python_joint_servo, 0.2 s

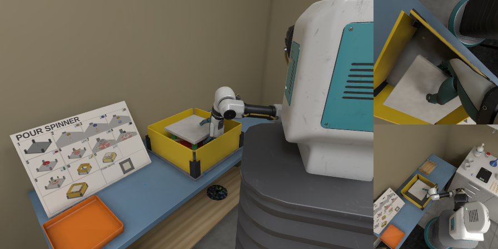R joints -23 35 130 14 -86 -130, 321 -415 110, 75 -43 -50, -44 25 -87, 63, tips 15 8 124, 21 86 126, 4 86 125, -12 86 122, -28 89 109. Torso joints 442. Base. Camera 130 438 573, 28 -86 -44, -96 -29 -5
arm.servo_j([-0.407, 0.607, 2.264, 0.239, -1.506, -2.266])
arm.gripper.move(0.063)
arm.move_thumb(0.015, 0.008, 0.124)
arm.move_index(0.021, 0.086, 0.126)
arm.move_middle(0.004, 0.086, 0.125)
arm.move_ring(-0.012, 0.086, 0.122)
arm.move_little(-0.028, 0.089, 0.109)
torso.move(0.442)
base.move(0.000, 0.000, 0.000)

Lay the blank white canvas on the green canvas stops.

arm.servo_j([-0.342, 0.711, 2.273, 0.472, -1.650, -2.210])
arm.gripper.move(0.071)
arm.move_thumb(0.015, 0.003, 0.124)
arm.move_index(0.021, 0.091, 0.126)
arm.move_middle(0.004, 0.090, 0.125)
arm.move_ring(-0.012, 0.090, 0.122)
arm.move_little(-0.028, 0.091, 0.108)
